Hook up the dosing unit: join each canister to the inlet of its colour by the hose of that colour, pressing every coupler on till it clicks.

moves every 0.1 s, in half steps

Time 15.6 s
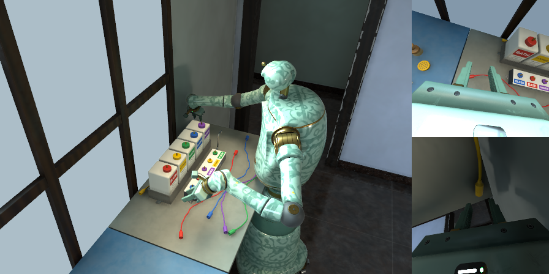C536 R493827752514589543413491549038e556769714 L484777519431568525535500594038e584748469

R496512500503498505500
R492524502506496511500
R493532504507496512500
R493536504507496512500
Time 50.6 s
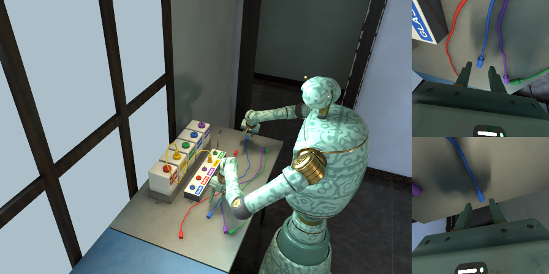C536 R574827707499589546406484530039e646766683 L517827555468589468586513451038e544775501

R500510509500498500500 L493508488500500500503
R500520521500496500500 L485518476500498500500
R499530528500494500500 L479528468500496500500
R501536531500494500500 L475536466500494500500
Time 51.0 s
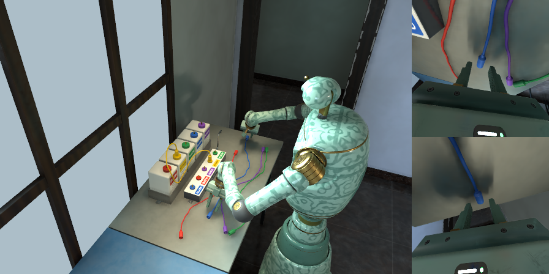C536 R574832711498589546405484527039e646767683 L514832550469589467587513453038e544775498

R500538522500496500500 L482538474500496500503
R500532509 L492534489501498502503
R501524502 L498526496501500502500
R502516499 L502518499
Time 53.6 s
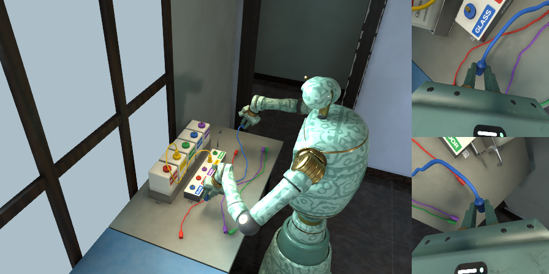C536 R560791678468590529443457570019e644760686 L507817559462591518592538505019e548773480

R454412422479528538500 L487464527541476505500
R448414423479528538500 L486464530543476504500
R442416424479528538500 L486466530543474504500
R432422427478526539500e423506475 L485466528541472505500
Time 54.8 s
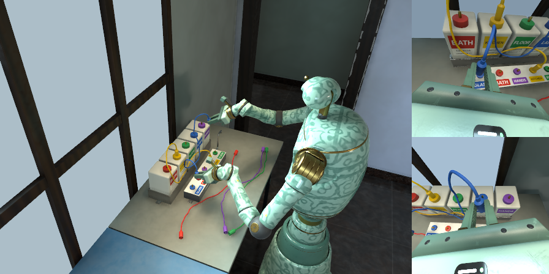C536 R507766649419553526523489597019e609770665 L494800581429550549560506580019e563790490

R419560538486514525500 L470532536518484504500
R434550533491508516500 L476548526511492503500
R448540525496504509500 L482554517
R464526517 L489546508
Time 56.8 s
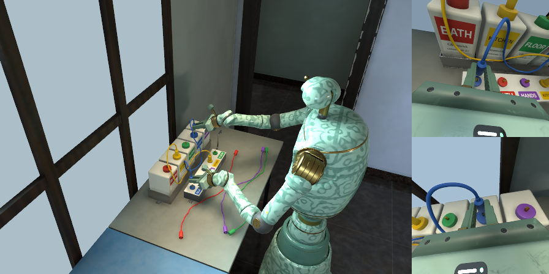C536 R489780657415544528531500595019e605771660 L488814587424544548554500584019e567794499

R499516498 L507516496498500501500
R502516499 L507518496
R502516499 L507518496
R502514499501500497500 L504516498
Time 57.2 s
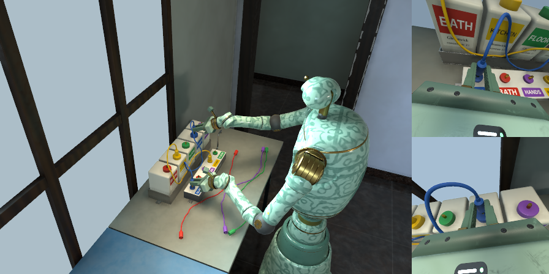C536 R488784657415545528532500595019e605772659 L489818587424544548554501584019e569795499

R502514499 L502514499
R500512500500500500500 L502512499
R500508500 L503508501
R502508499 L500506500
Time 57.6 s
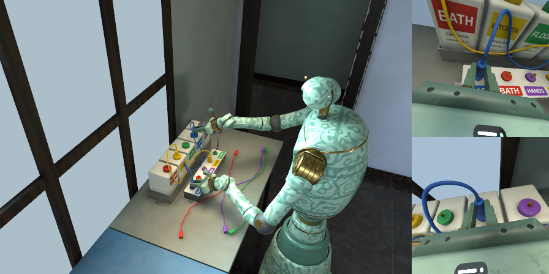C536 R488785657415545528531500595019e605772658 L489820587424544548554501584019e569795499

L500504500499500498500
R500506500 L500504500
hold
hold
R500518500 L502514499
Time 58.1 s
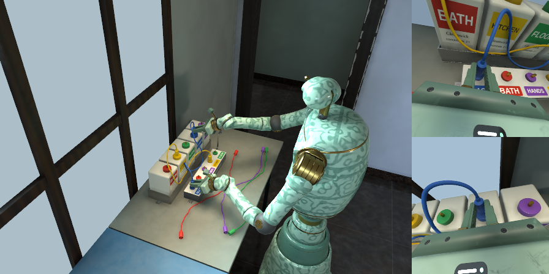C536 R489785657415544528531500595019e605772658 L489820587424544548554501584019e569795499

R502530499 L501522497
R502538499 L501528497
R500544500e502504499 L501532497
R500552500 L501538497
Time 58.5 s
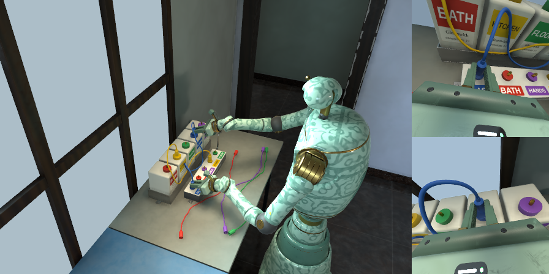C536 R489786657413541529532500595019e606773658 L489822587423541549554501584019e570795500

R500556500 L501540497
R500550500 L501538497
hold
hold
hold
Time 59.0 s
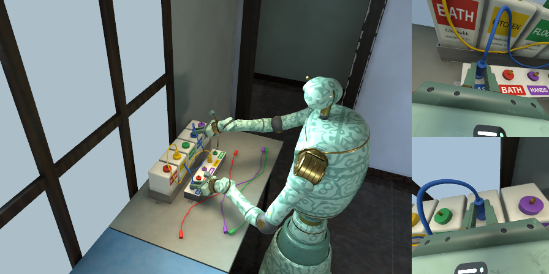C536 R489787657413540529532500595019e606774658 L489823587423541549554501584019e571796500

R500534500 L501520497
R500518500 L501510497e489494492
R502506499 L501502497
R502498499 L501496497
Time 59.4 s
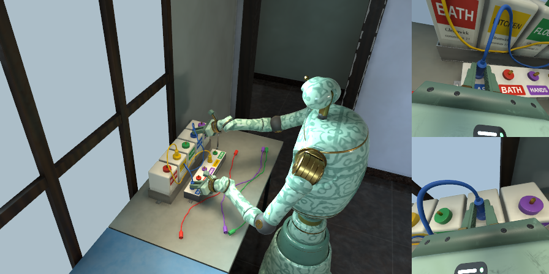C536 R489787657414543528532500595019e606773659 L489823587424543548554501584019e569795499

R502496499 L501494497
hold
hold
hold
L502498499
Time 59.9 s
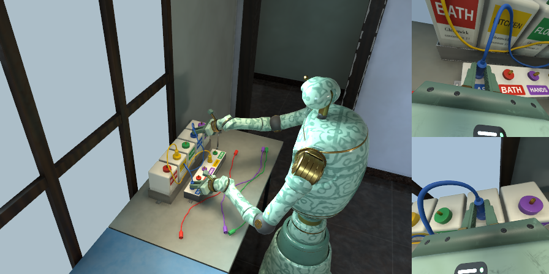C536 R489787657415545528531500595019e606773659 L489823587424545548554501584019e569795499

hold
hold
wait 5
R502496499500500500519 L502498499500500500520
hold
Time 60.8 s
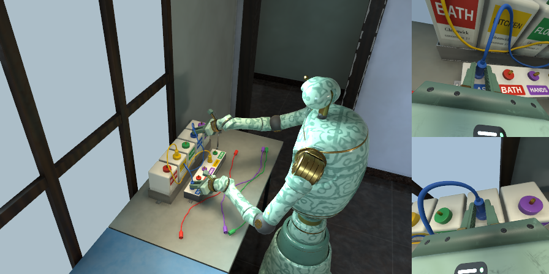C536 R488787657415545528532500595036e605772659 L489823587424544548554501584036e569795499

hold
R504502498 L502498499
R510496497 L504494495
R521486493 L513486491
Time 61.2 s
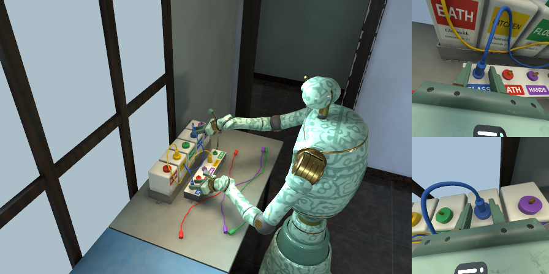C536 R489786657415545528531500595038e606773659 L490822586424545548554501584039e569795499

R536474488502498499500 L524478485
R551460482503494494500 L534464478
R564444480504490486500 L544448472
R573432475507482478500 L548434468495504496500
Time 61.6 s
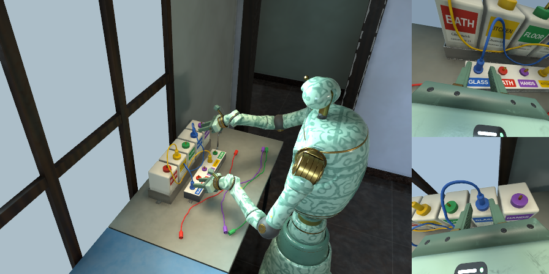C536 R500778653417549526527497596038e611773663 L497814582424545548554501584039e573796493

R577424475509476470500e507460544 L549426465488510490500
R585426478511472465500e503448548 L551422464483518484500e466470452
R594434482513472464500e506444546 L552422461477524478500
R603450489514470466500 L553420459473528474500
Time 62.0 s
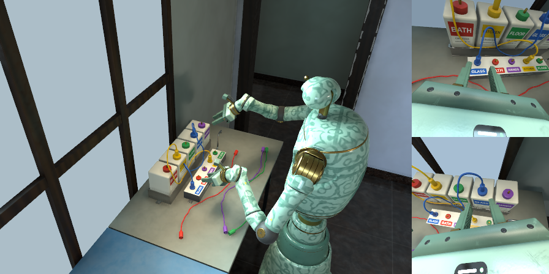C536 R518763649426565515507484599038e613764673 L507798574436558550563504577039e567790483

R612470498514468466500 L554418460471530475500
R615498507514468466500 L552418461469530476500
R615526516515468465500 L546418462468530478500
R607550523518466466500 L535438463465530480500
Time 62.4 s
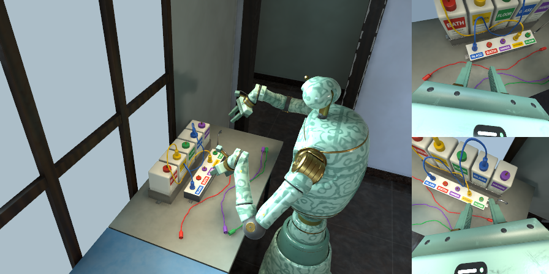C536 R543762650441580508479475594038e625755684 L518780565458578547580506560039e551777480

R598568527520464465500e578496529 L527470465463528481500
R592582533520464465500e575506517 L516516467462526484500
R585590537522466466500 L509560466460526485500
R579594538525466466500 L507588462457524487500
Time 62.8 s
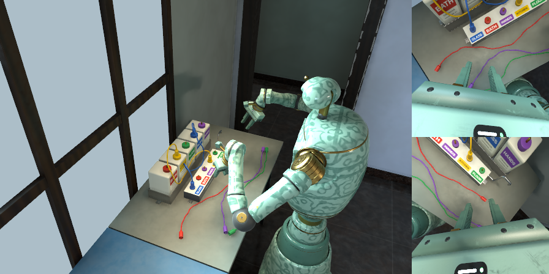C536 R562778657460591508449470580038e642755689 L522783558476593529591510540039e543766479

R574598538525464466500 L508596460456522489500
R570598538526464468500 L513596457457520491500e508514507
R568598539528466467500 L517592455455518492500e507516512
R565598538530466466500 L519588451453518493500e501510515
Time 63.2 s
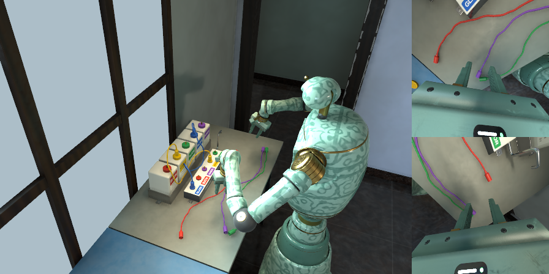C536 R578800666478596519423471557038e653757688 L525804549486599500597514521039e544768480

R564598536532466467500 L520582449452516491500e492496515
R563592534532466470500 L521576450455512492500e482484517
R562586531530468471500 L519572451456512494500e480484522
R552568525525476475500 L515558460463510495500e485492524
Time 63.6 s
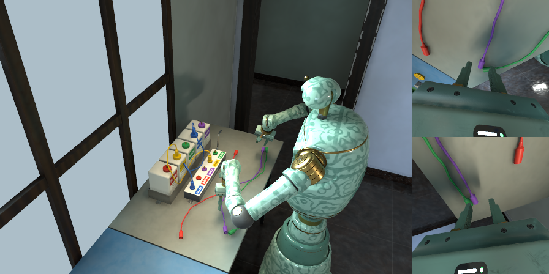C536 R591820673493593537406482529038e659762686 L529821538490594467599513505039e541767484

R536546517517484482500 L510538472475506495500e490492519
R522526507511490490500 L508520485487504498500e492492511
L503508494496502500500
R502500499
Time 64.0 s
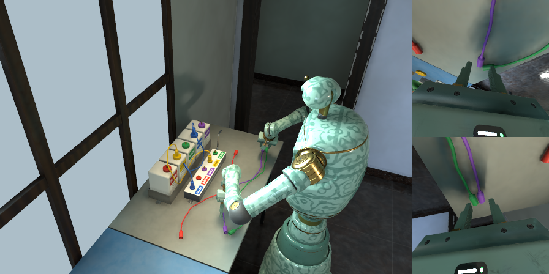C536 R596827675498589545403488519038e661764684 L531827534490589456599512500039e540766486

R500498500
hold
hold
R497508499498502496488 L501506497501498497489
R492520497497504490500 L499514494501496493500
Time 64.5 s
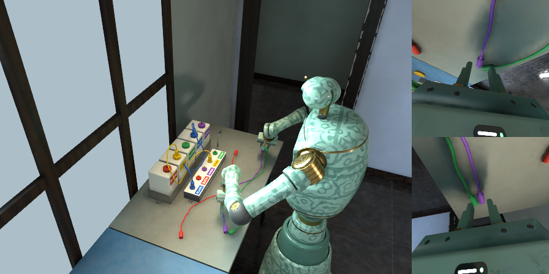C536 R596829675500590544403490521026e660765684 L531828533492590456599510501028e540766486

R486530496497506486500 L497522490501494488500
R484536495496506484500 L496528488500494487500
R489536497496504488500 L497530486501496488500
R496532500 L498526488501496493500
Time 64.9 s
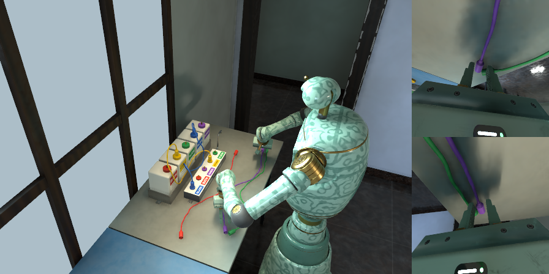C536 R593836675510590542403500524026e653771680 L530834531502590456600501505028e542769485

R505524504 L500520487
R512514510500500500500 L501518488
R513506516 L502516487
R511502521 L501514488
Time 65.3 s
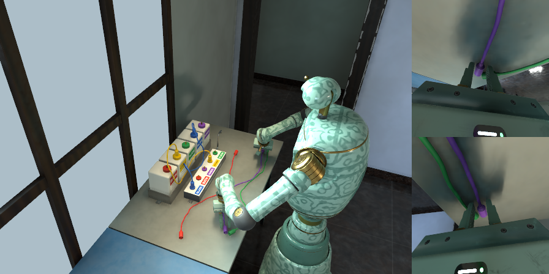C536 R595839677510590542403500524026e654771680 L530838528502590456600500506028e544771484

R510502527 L501510484
R506502528 L502508483
R503502523 L501506488
R501504515 L501504493
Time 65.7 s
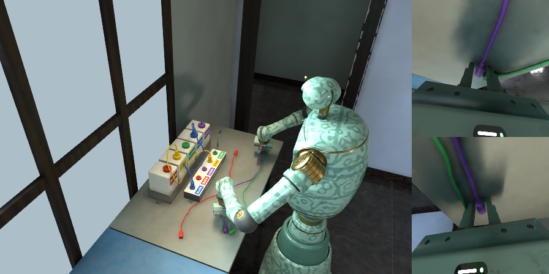C536 R596840682510590542403500524026e656769682 L530840525502590456600500506028e545771482

hold
hold
R501504506502500499474 L501502497499500498472
hold
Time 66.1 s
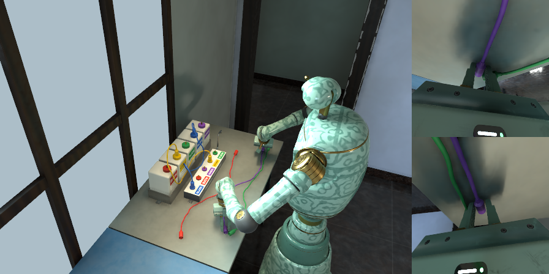C536 R596840683510590542403500524019e656769682 L530840525503590456600500506019e546771481

hold
hold
hold
hold
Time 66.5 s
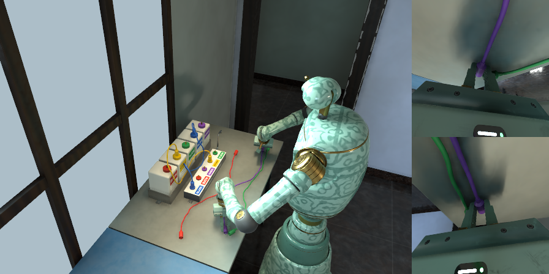C536 R596840683510590542403500524019e656769682 L530840525503590456600500506019e546771481

hold
hold
hold
hold
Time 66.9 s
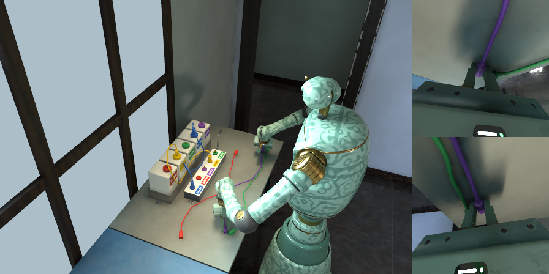C536 R596840683510590542403500524019e656769682 L530840525503590456600500506019e545771481

hold
hold
hold
hold
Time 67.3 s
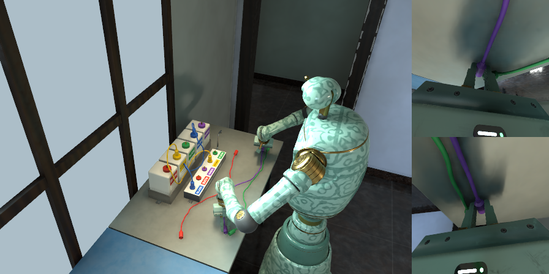C536 R596840683510590542403500524019e656769682 L530840525503590456600500506019e545771481

hold
hold
hold
hold
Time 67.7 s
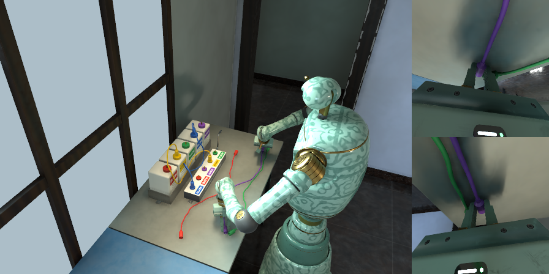C536 R596840683510590542403500524019e656769682 L530840525503590456600500506019e545771481

hold
hold
hold
hold
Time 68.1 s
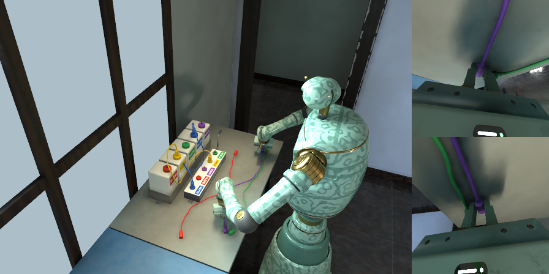C536 R596840683510590542403500524019e656769682 L530840525503590456600500506019e545771481

hold
R501494502 L500492500
R498482501501502502500 L502480504501500502500
R487462498496506509500 L505462518509500504500
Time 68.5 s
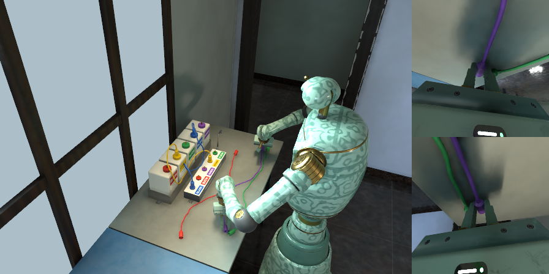C536 R595837683510590542403499525019e656768682 L531837526502590457600501506019e545770481

R476448497492514515500 L507448535519500506500
R457442496488522524500 L512440557532500510500e501490484
R439442496483530532500 L516440577543500513500
R429444494481534537500 L520436589548498513500
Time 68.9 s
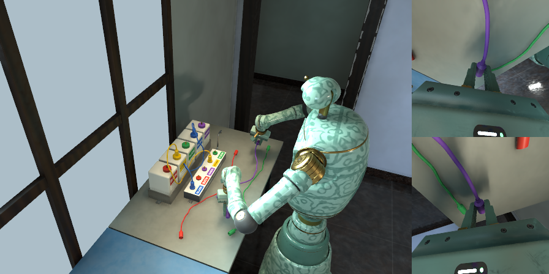C536 R585825682498595532411484543019e656764685 L533824539494598482599507507019e545768477

R426444492480534540500 L522434593550496514500
R424446493480534540500 L525432595552494513500
R424446493480534540500 L528430596551492511500e509518509
R421446492483534541500 L526428597551488511500e510526519
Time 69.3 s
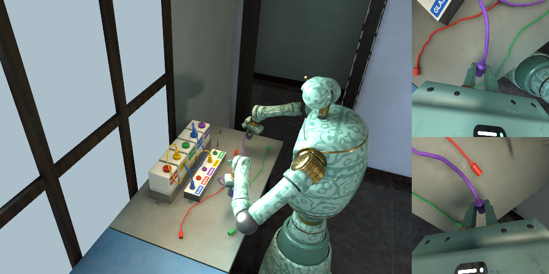C536 R568813680477595521433469568019e652763685 L539809560484597519598512517019e545769478

R419446493483534541500 L525428600550486510500
R420448495481534542500e477520487 L519432601549482511500
R418446496481534542500 L512436604547478511500
R420446495483534541500 L500444606544474511500
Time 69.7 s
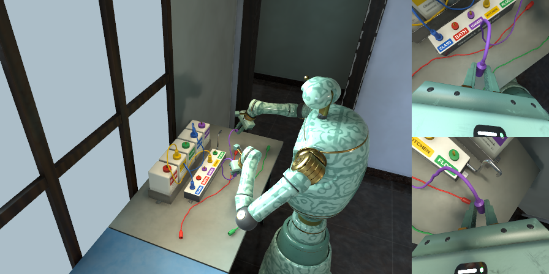C536 R550801679454587517464464586019e647767683 L542794583472583548593511535019e547776488

R418446496483534541500 L484454606542470512500
R418448496481534542500 L464472603539468513500
R418446498482534543500 L445490597537466514500
R418448498484534542500 L428508586535466515500
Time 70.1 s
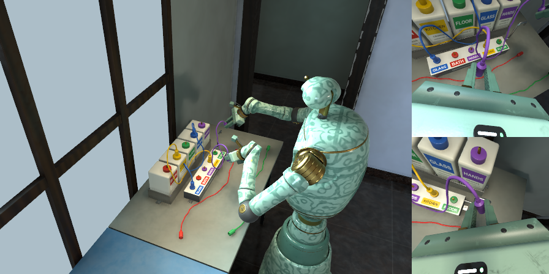C536 R533790679434573520498471596019e638772678 L533790604452564560580505559019e551783505

R418448498484534542500 L418522575532466517500e517514545
R418450498482532543500 L411534563525470516500e508506541
R417452501482532543500 L411542554521474514500e505500540
R420462504484530538500 L421552544515480510500e505498536
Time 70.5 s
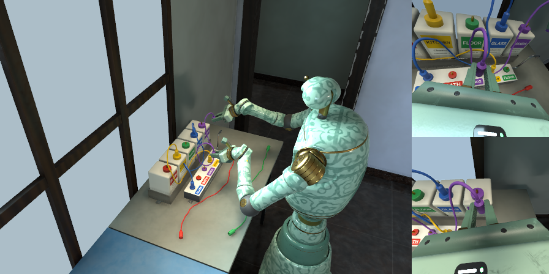C536 R514779679421554529528489595019e626777670 L514797618433548557565500576019e554785515

R425472508487526532500 L438558533509488509500e503498532
R436490511492518523500 L456564523505494504500e504500525
R446504513496510514500 L472566515e506500520
R464510512 L484554508e505500513
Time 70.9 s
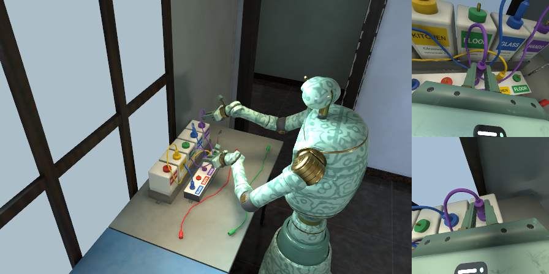C536 R501778681418544535540500592019e615778662 L506810623430544556562500578019e555785521

R480510509501500502500 L491538505e503500510
R491508505 L496520500e501500506
Le501500502
L501502497500498500500
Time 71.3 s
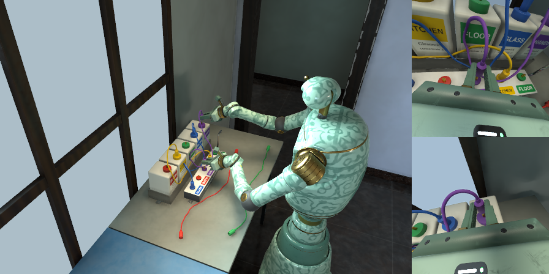C536 R499779682417544535539500592019e613777662 L505814624430544556562500578019e556785522

hold
hold
hold
R502504499 L500504500
R500510500499500498500 L500510500497500499500
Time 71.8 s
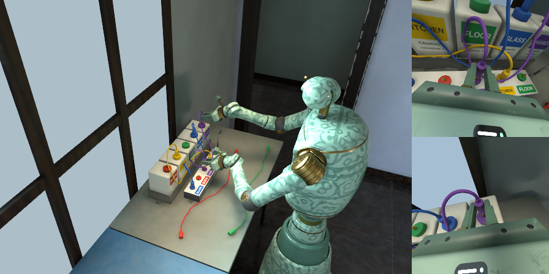C536 R499779682417544535539500592019e614777661 L505814624429544555562500579019e556785522

R500518500 L500518500
R500520500498500496500 L498522501497500499500
R500520500 L500522500
R500516500 L500518500
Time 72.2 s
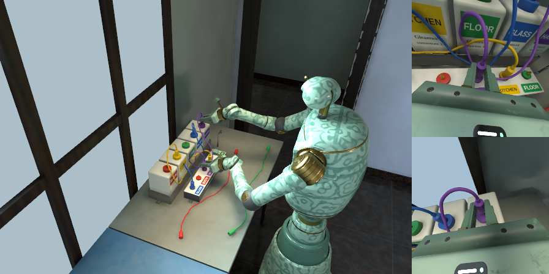C536 R498783683418546535539500592019e614777661 L504819624430545555562501579019e557785523

R502514499 L499514498
R502510499 L502508499
L501506497
R500506500
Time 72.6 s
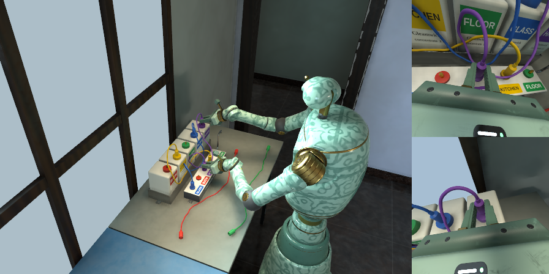C536 R499785682418545535539500592019e614778661 L505820624429545555562501579019e558786524

hold
hold
R502516499 L500514500
R502528499 L500524500e499498503
R502538499 L501530497
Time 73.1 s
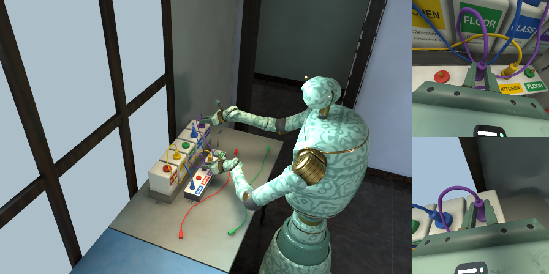C536 R498786682417544535539500592019e614778660 L504821624429544555562501579019e558786524

R502542499 L501532497
R502550499 L499538498
R502554499 L500542500
R502548499
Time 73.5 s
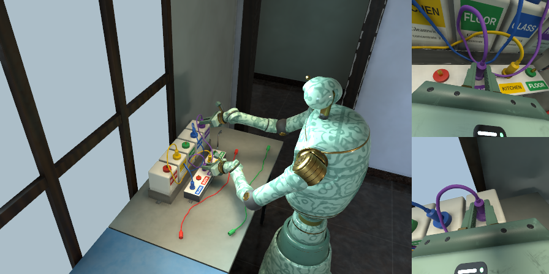C536 R499787682416541536539500592019e615779660 L505823624428542556562501579019e558786525

hold
hold
R500532500 L500522500
R502516499 L500510500
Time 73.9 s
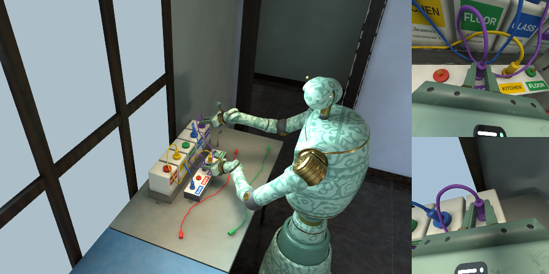C536 R499787682416542536540500592019e615779660 L505823624428542556562501579019e558786524

R502504499 L500502500
R504496498 L500496500
R504494498
hold
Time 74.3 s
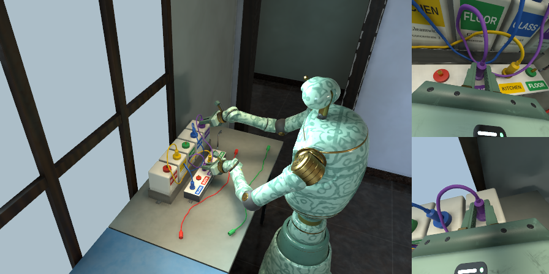C536 R498787682418546535539500592019e614779660 L504823624430545555562501579019e558786524

hold
hold
R502498499
hold
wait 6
